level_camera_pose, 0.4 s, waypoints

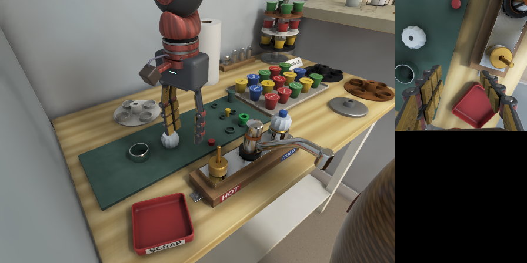R -34 317 406, -1 100 1, 82 1 -57, 62. Camera 471, -1 62 78, 100 2 0
R492579351499600501582501443062

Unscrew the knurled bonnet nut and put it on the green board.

R509581344499600500530500405062
